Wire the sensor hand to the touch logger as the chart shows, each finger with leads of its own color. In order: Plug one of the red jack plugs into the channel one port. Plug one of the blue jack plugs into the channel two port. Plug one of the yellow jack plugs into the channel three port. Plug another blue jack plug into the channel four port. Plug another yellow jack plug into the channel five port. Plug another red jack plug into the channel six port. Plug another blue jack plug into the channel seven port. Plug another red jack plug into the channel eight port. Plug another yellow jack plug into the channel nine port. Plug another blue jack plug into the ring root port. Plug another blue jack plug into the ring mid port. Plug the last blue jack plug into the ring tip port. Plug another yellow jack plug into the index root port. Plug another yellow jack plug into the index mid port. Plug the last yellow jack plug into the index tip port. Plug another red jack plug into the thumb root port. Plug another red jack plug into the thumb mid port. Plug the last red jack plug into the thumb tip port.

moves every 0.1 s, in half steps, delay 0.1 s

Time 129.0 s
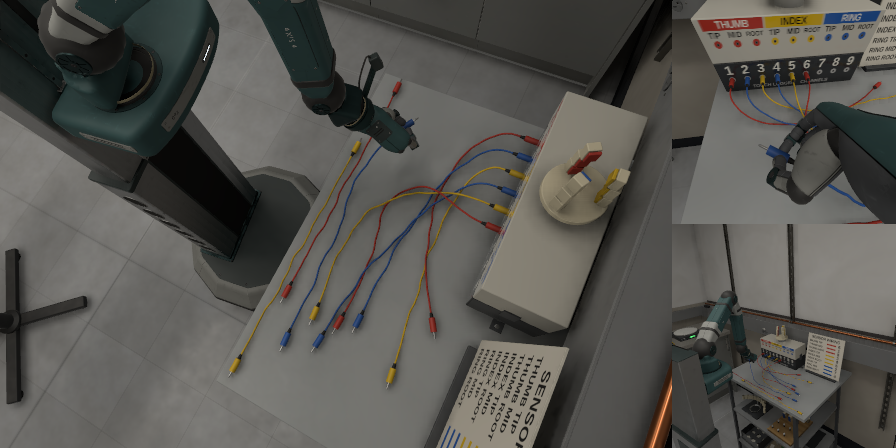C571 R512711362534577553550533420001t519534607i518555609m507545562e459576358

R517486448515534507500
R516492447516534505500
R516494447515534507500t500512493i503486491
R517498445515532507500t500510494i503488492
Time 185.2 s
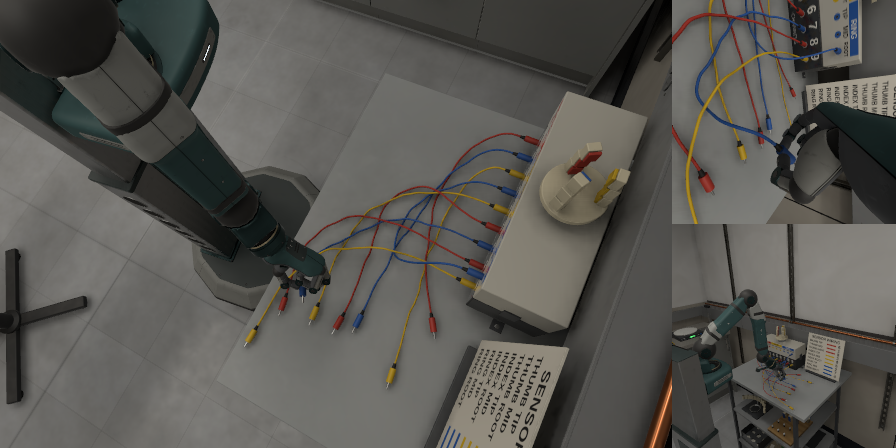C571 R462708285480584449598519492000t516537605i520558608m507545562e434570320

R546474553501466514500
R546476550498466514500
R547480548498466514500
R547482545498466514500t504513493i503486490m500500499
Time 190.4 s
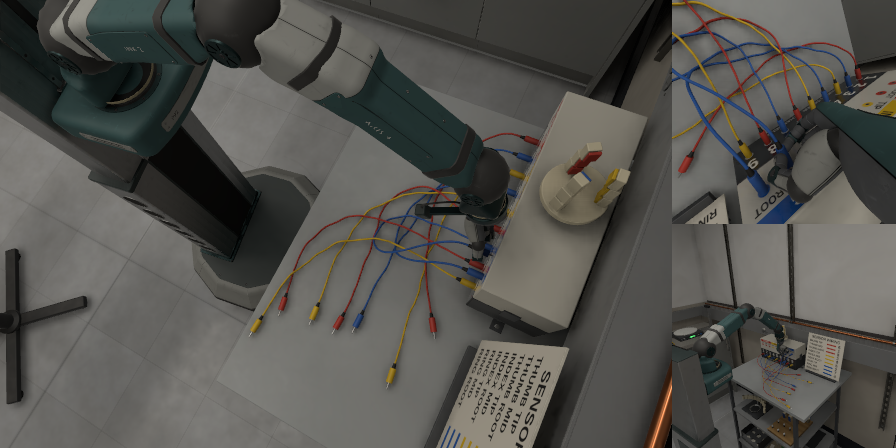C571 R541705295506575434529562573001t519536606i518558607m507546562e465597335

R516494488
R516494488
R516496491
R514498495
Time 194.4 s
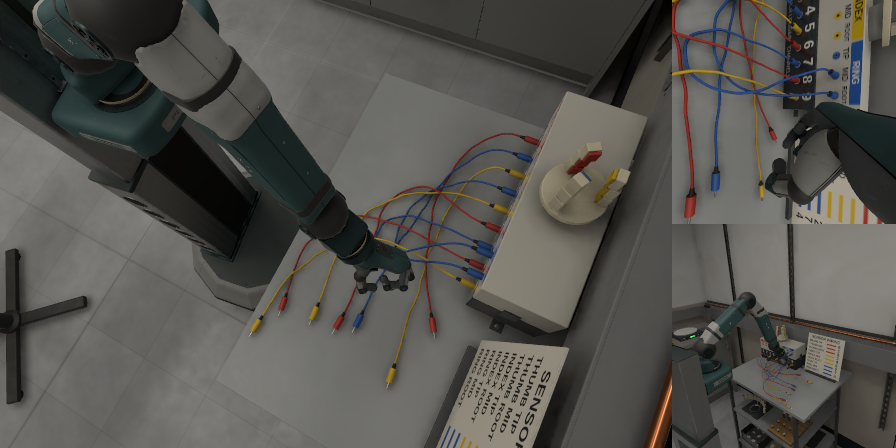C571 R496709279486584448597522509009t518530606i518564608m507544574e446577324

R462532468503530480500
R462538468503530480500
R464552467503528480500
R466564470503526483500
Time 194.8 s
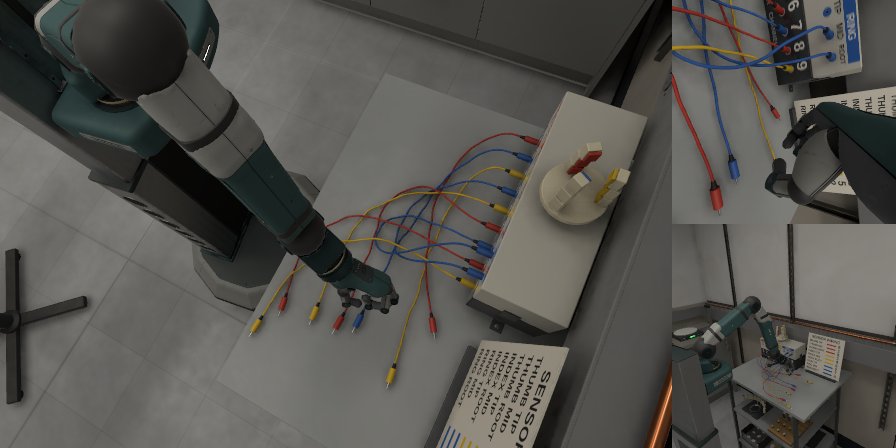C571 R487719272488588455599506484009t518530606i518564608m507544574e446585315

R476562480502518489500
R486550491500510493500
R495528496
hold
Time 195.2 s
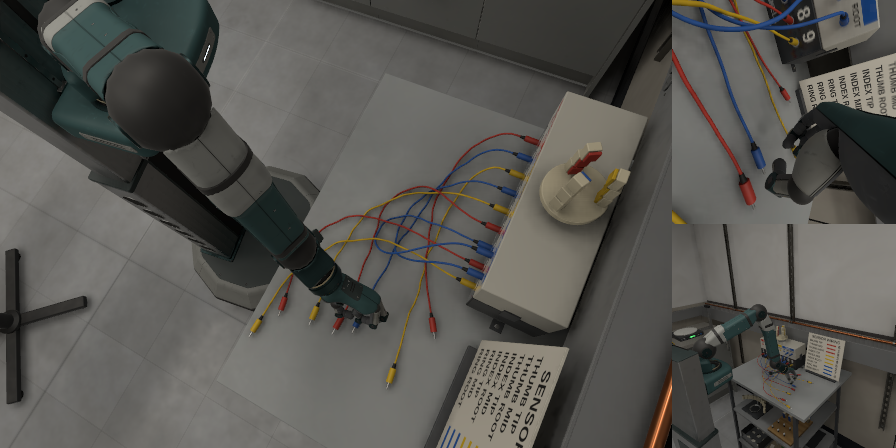C571 R484729269489589457597500475009t518530606i518564608m507544574e447595310

R500500500
hold
R500504500
R500522503
R496540505498498501500
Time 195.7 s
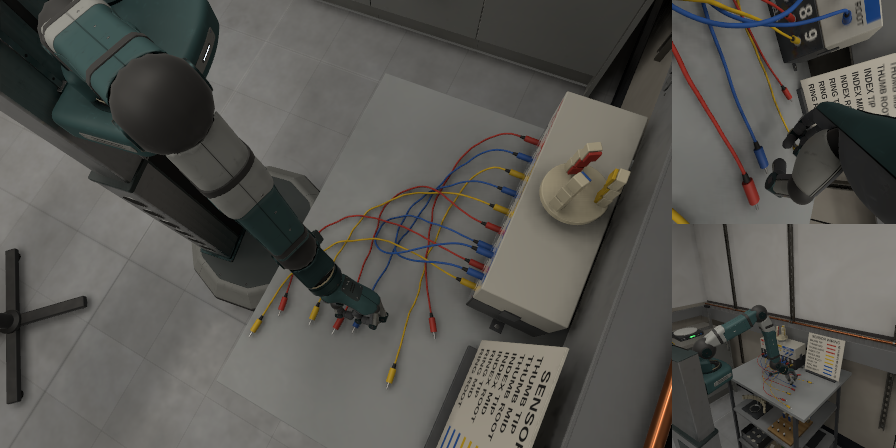C571 R484730269489589456597500476009t518530606i518564608m507544574e448597309

R498540504
R500530503
R501520502
R498514501
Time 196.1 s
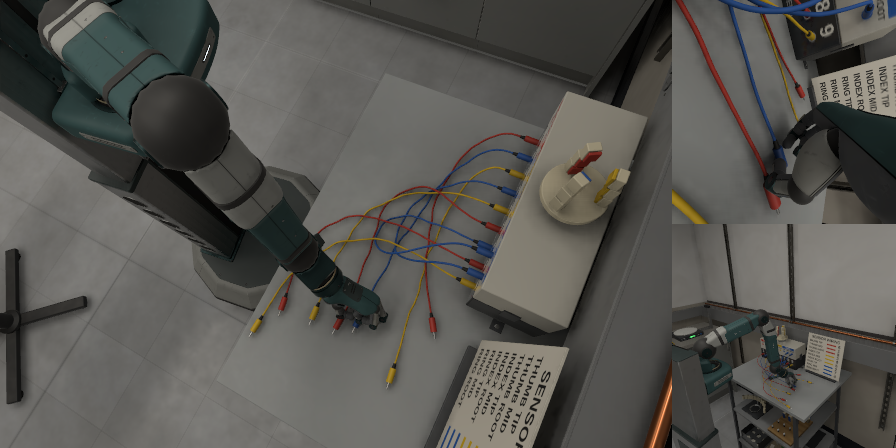C571 R484737270489589456597500477009t517530606i518564608m507544574e449602308

R500514500t501504501i500495500
Rt501504501
Ri500495500
Ri501495500
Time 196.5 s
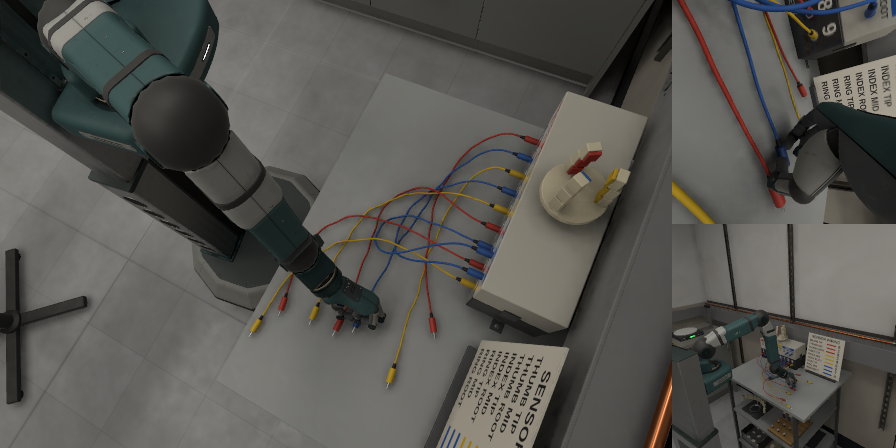C571 R483738270488589456597501476004t516534605i518561608m507544574e449602308

Rt502503498i501493496m500500499
Rt503511494i503487491m500500497
Rt504517490i504482487
Ri503483488m500500497
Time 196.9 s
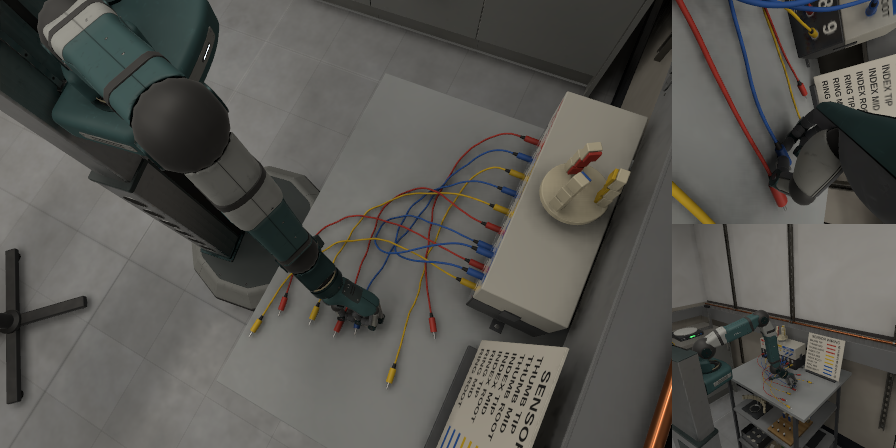C571 R483738269488589456597501476001t516535605i519558607m507544572e449603307

Rt504519490i503481488m500500497
Rm500500497
Rm500500497
hold
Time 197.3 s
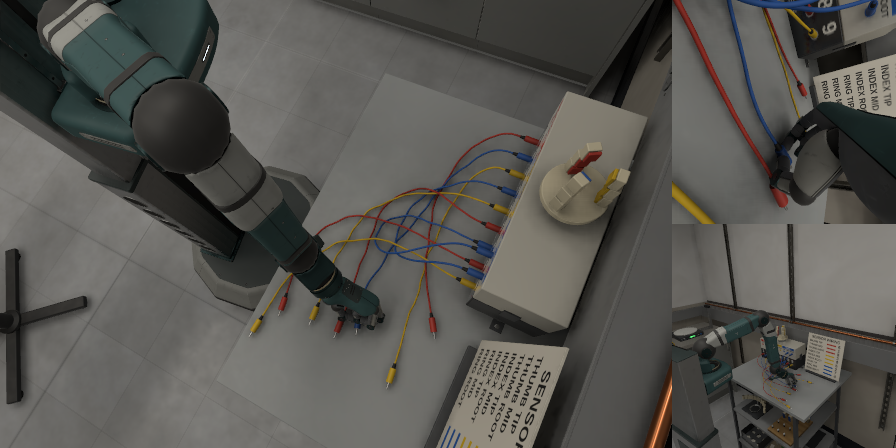C571 R483738269489589455597500476001t515535605i519558608m507544569e449603307

Rt505520488i504480487m500500497
R502502503
R501488504501498502500m500500497
R501460512499494506500
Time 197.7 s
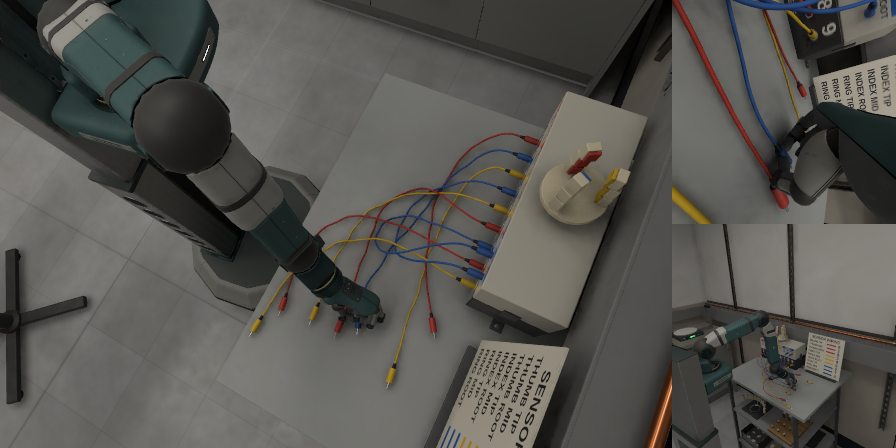C571 R484738270489589456597500476001t515535606i519558608m507544566e449603308

R503426525499488508500t505518489i503482487m500501498
R507416540498480514500t504515492i502485490m500501498
R510424552497474517500t504510494i502489493m500501498
R514438554497472520500t503512493i501488492
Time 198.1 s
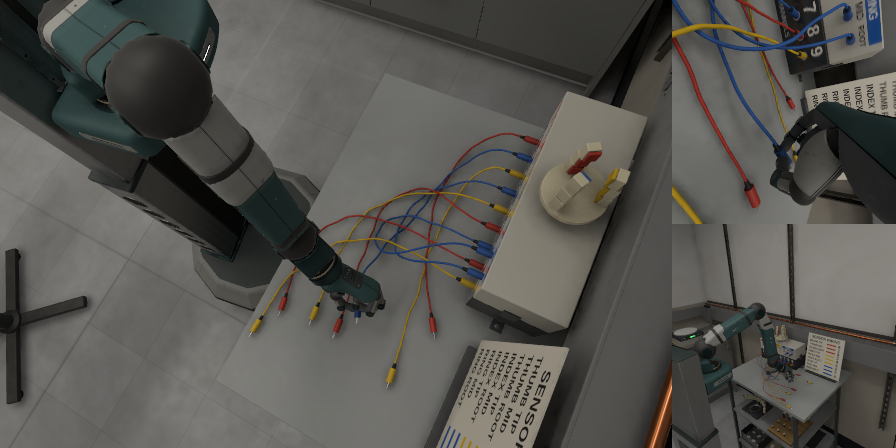C571 R485723276488587453599507488001t516535606i520557608m507545563e447585316

R514450554497470520500t503514492i500486491
R516458553496470518500t503516491i500485490
R520464552497470517500t503518490i500483488m500500501
R521470549499470518500t504520488i503481486
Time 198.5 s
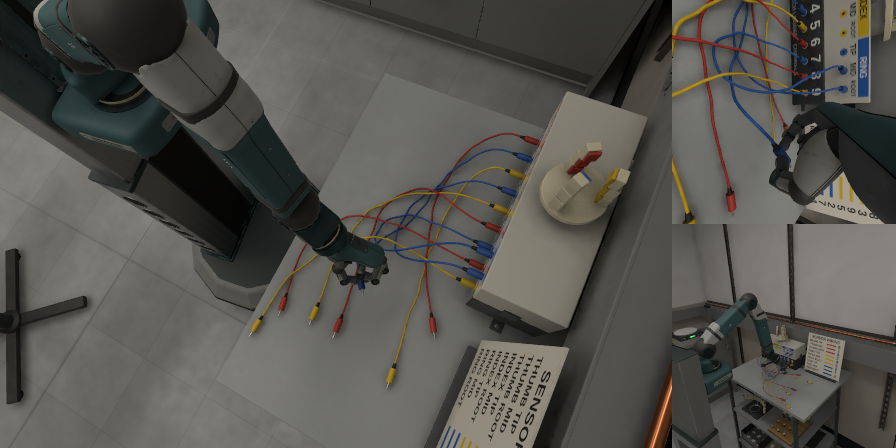C571 R488712287488584447597520510002t516535606i519558609m507545562e446575326

R522472548497470517500t504519488i504482487
R526474546496468515500t504518489i504483488
R527478544497468517500t503514492i503486491m500500499
R531482542497468517500t502510495i502490494
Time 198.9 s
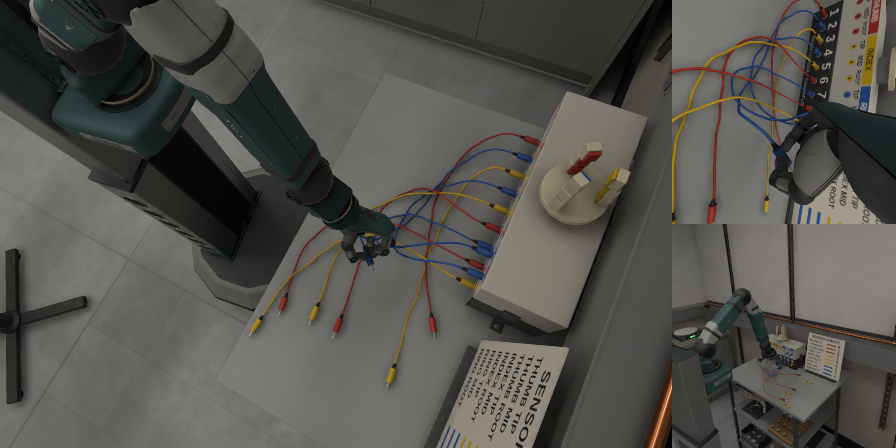C571 R493706297490581442589533531002t517534607i518558609m507545563e446570333

R534482540496468515500
R535484539496470515500
R539488536496470515500
R546490533496468515500
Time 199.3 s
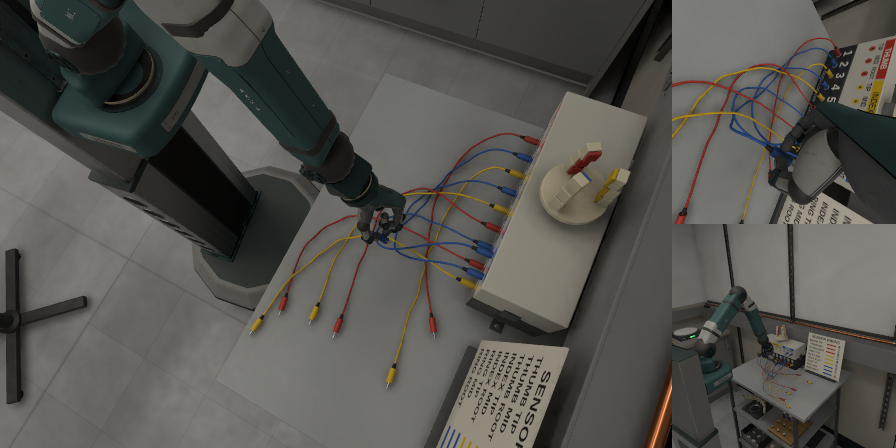C571 R499703304494579438577543547002t517534607i519557609m507545562e447569338

R550492531496468515500t501511494m500500501
R559494527496468515500t501513492i502488492
R570496521497468512500t502515491i503486491
R580502511497472512500t502517489i503484489
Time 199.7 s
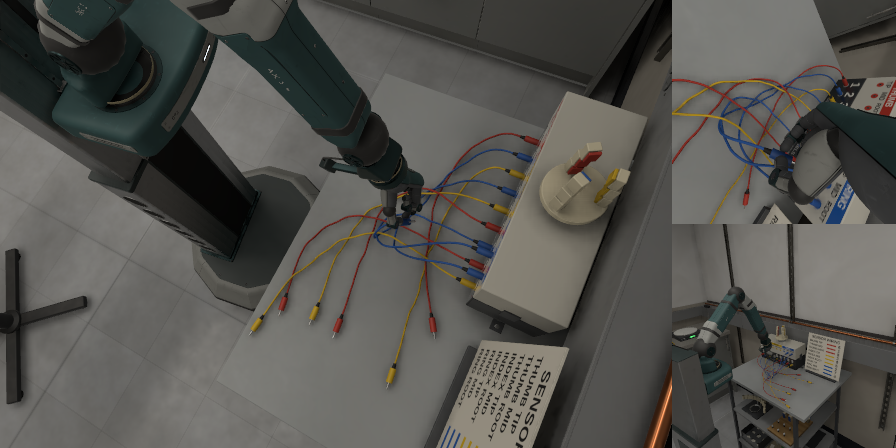C571 R510701310501576435558552562002t517534607i519557608m507545562e450571342

R592508500498476511500t502519488i502483487
R593514489499480508500t503521487i505481486
R589516480499488506500
R572516477500494503500i504481486
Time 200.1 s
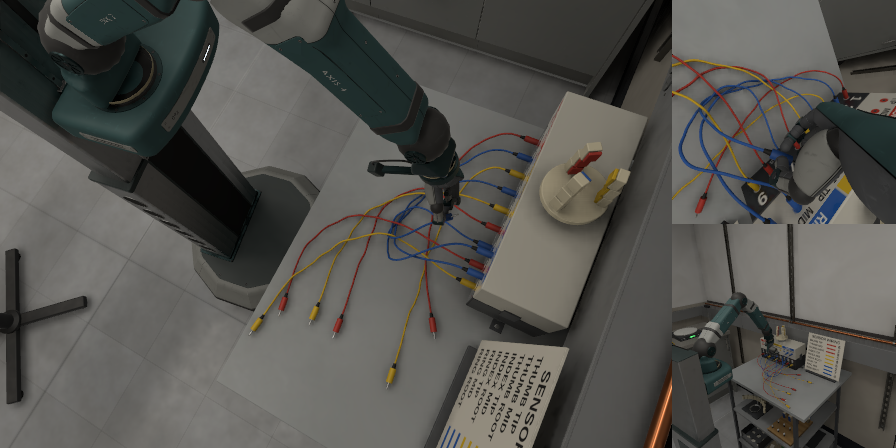C571 R531703310507575434540558571002t516534607i519557608m507545563e461585342

R552512480t503521486
R531506485
R513502493
Rt503519487i504482487
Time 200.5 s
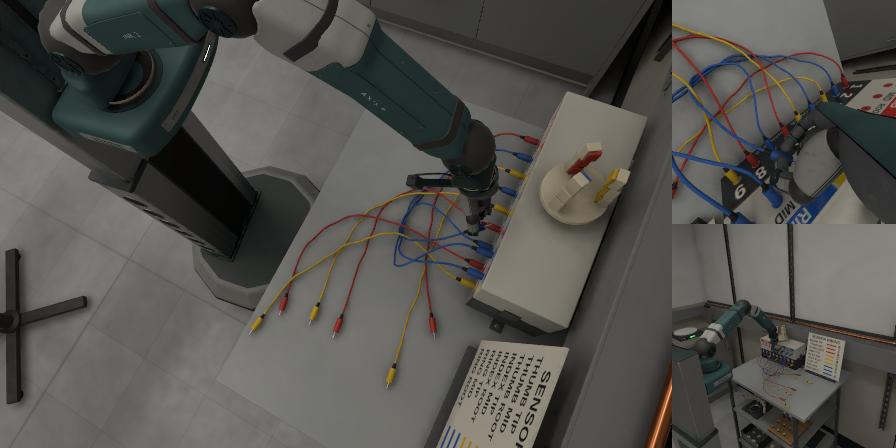C571 R541705306507575434538559571002t516534607i518557608m507545563e465592341

Rt502515490i503485490m500500499
Rt501511493i502489493m500501498
Rt501510494i501491494m500500499
hold
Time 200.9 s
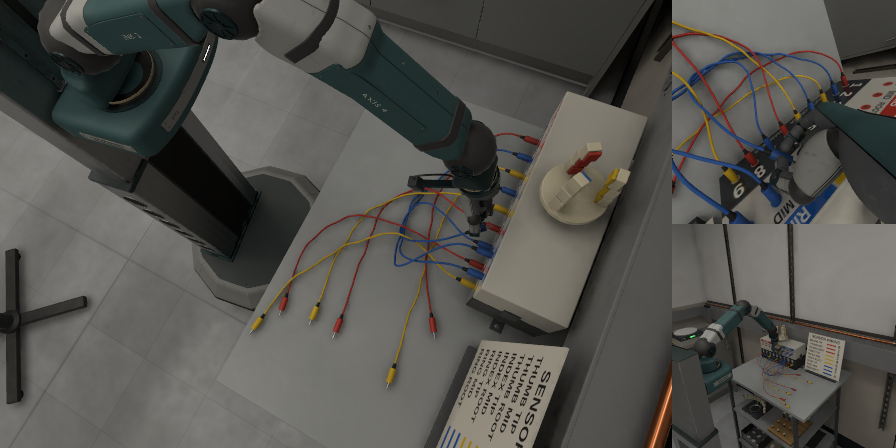C571 R541705306507575434538559571002t516534607i518557608m507546561e465592341

Rm500500501
R492498503
R481496509
R457490519
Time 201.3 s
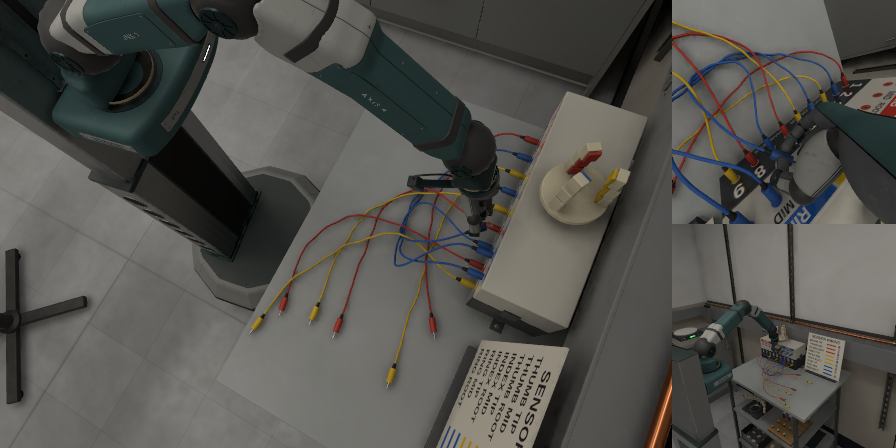C571 R540705307507575434538559571002t515534606i518557608m507546562e464590341

R431484531500502497500
R413484533501508494500i502489494
R405486529503512493500t502513492i503488492
R404490521504518492500t502515491i503486491
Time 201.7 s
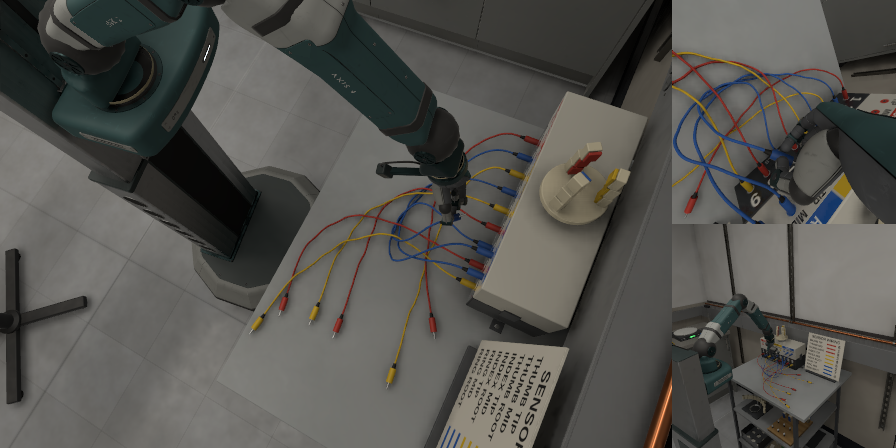C571 R524702313507575434543557570002t515534606i518557608m507546562e456576344

R403492513505524489500t502517489i503484489
R409496507505528486500t503519488i504482488
R417500498505530486500t503520486i503481486
R429502490506532488500
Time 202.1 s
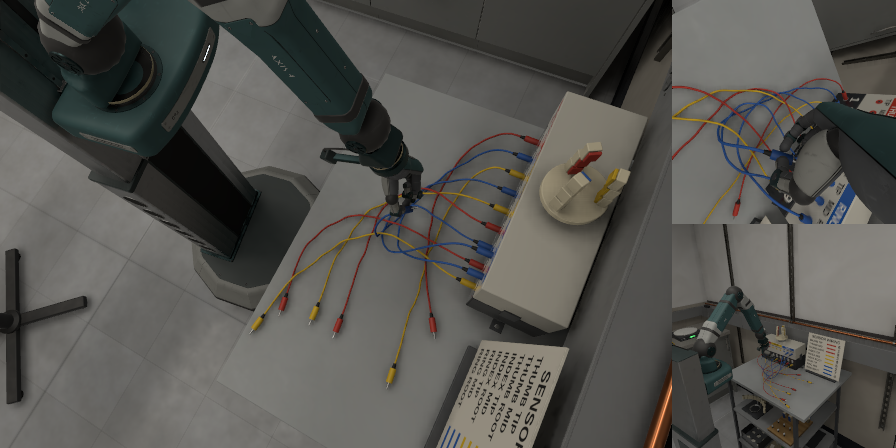C571 R506701315503576435557551564002t515535606i519557608m507546562e449568344

R440504482505532486500t504521486i504480486
R449506478505532486500
R454508474505532486500t505515492i503486492
R460510469505532486500
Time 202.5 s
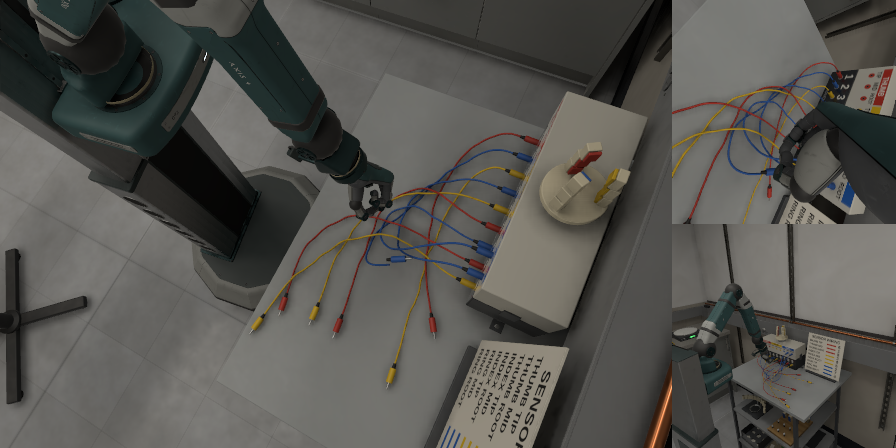C571 R491702312496579439578541547000t515541603i520550605m507546562e444565341

R472510471503526488500t502501504i499501503m499498512
Rt503501501i500499500
Rt504509496i502491495m500499507
Rt504517489i504483487m500501498
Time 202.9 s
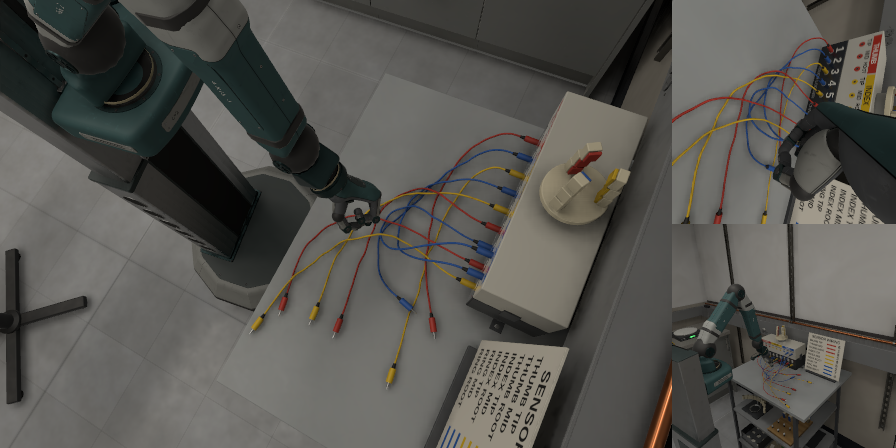C571 R487703308492581442587534536000t516541606i519552608m506543572e443565338

R504502495499502498500t504517488i504483487m500500498
R512510479498506494500t503508494i502493493
R525520462496510488500t501493500i499509499m500500502
R534530445495514484500t501485502i498518501m500500502
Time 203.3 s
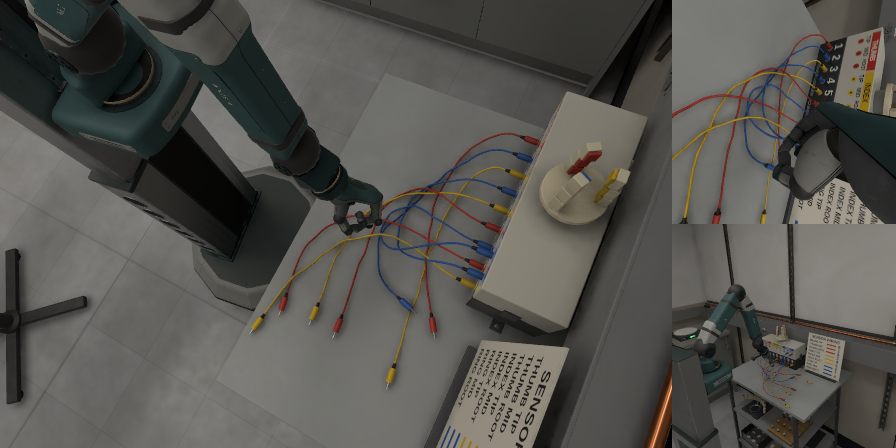C571 R488704306493581442588532534000t516542605i519551607m506543570e444567337

R539536435495518479500t501485503m500500502
R541540433494518477500t500489502m500500502
R540542436494516477500t500496500m500500502
R540546436494514477500
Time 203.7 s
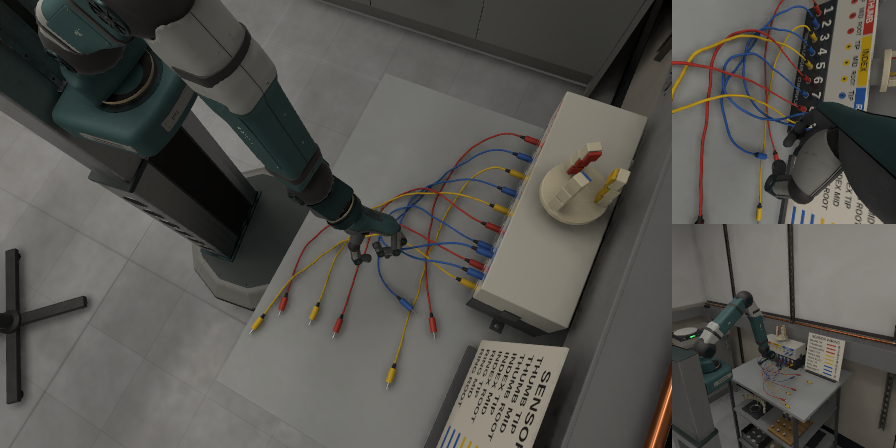C571 R497713291498580440596518521014t517527607i517568608m506543573e451581327

R539550437492514479500
R535558443493512480500i500499500
R530560453495510484500
R520552470496506488500t500501500i500499499
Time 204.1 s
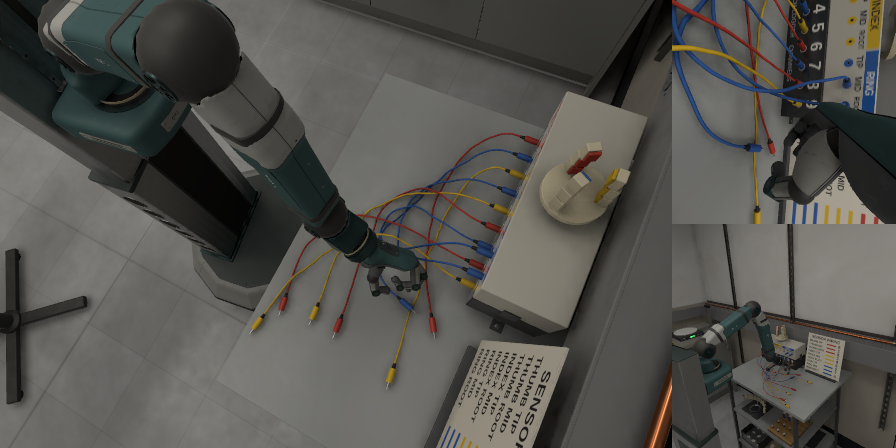C571 R506724278503577436599505511015t517526607i517568608m506543574e456597319

R511538487
R503520498
hold
R500500500
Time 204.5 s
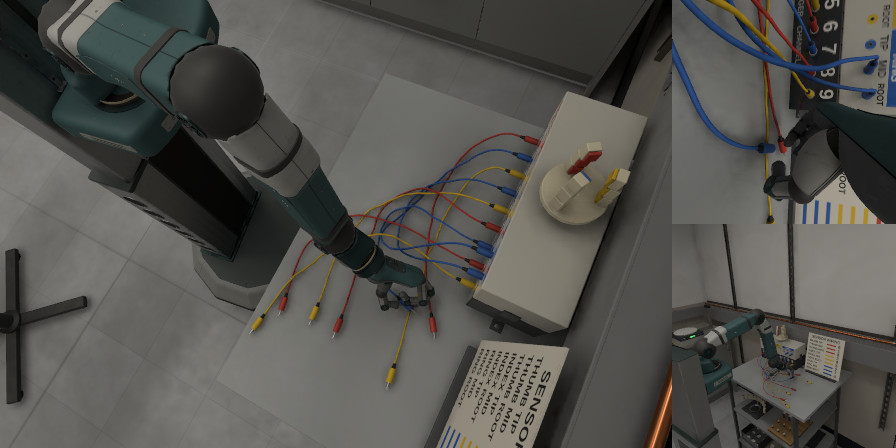C571 R508731275505576435600501509013t517527607i517567607m506543574e458603317

hold
R500502500
R500510503499500498500
R501518504
R501522504
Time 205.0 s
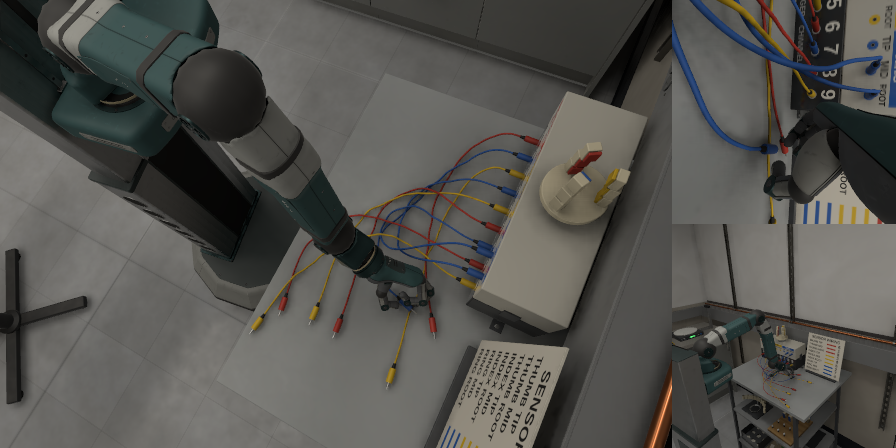C571 R508733276506576435600500509013t517527607i517567607m506543574e458604317

R501520502
R500516500
R500510500
hold
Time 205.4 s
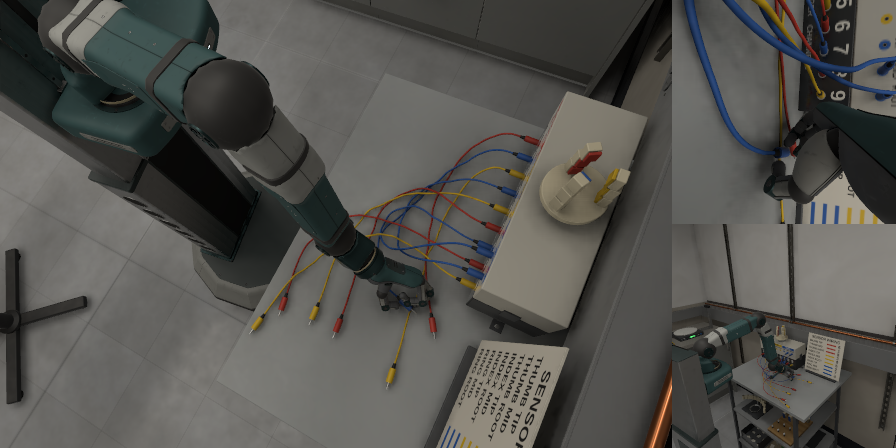C571 R508737276506576435600500509013t517527607i517567607m506543574e459609317

hold
Rt500501500i500498500
Rt500504500i500495500
hold
Rt500504500i500495500
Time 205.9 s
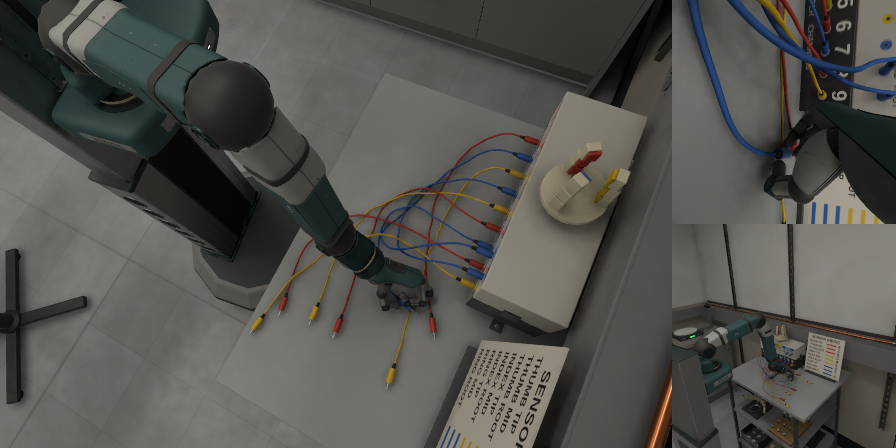C571 R508737276506576435600500509010t517529607i518565608m506543574e459609317

Ri500495500
Ri500499500
Rt501502498i501496498m500500499
Rt501507496i502491496m500500497
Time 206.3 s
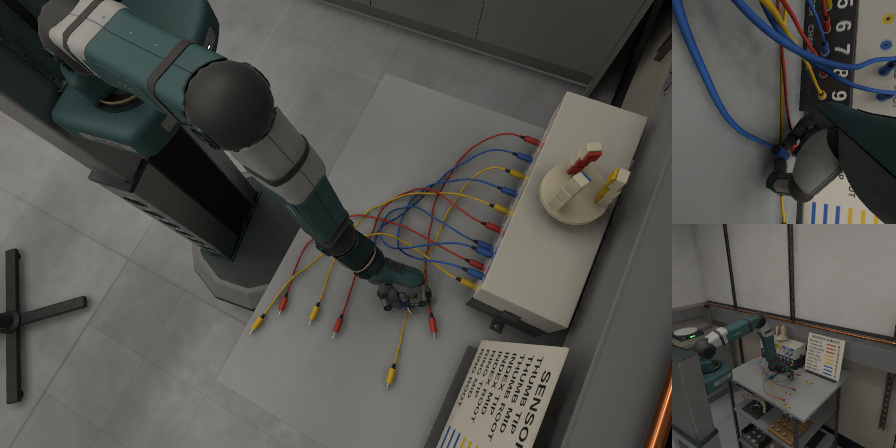C571 R508737276506576435600500509006t517532607i518561608m506543574e459609317

Rt501508496i502490495
Rt501508497i501491496m500500497
Rm500500497
Rt501508497m500500497
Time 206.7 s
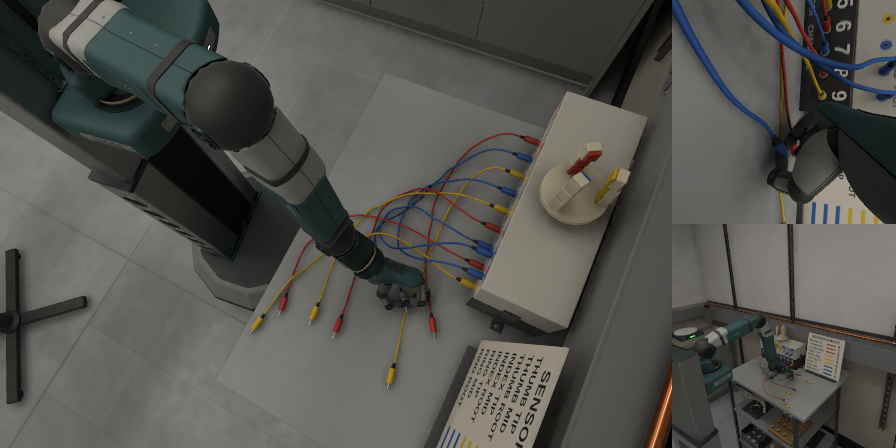C571 R508737276506576435600500509001t518534605i518558607m506543571e459609317

Ri502490496m500500497
Ri502490495m500500497
R496496498
R489492495504504499500t501510496i502489494m500500497
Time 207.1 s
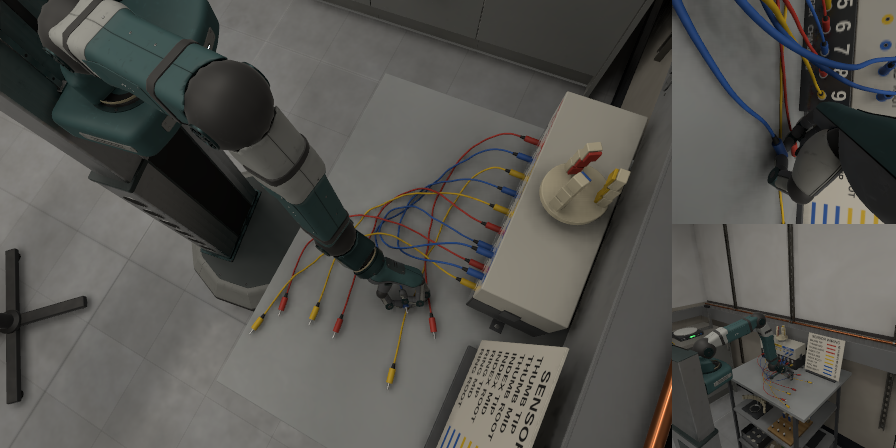C571 R508737276506576435600500509001t518535605i519558608m506543567e459609317

R477490489510512500500t501509496m500500497
R464490484516518498500m500501498
R454496481519524499500m500501498
R453500480522524499500m500501499
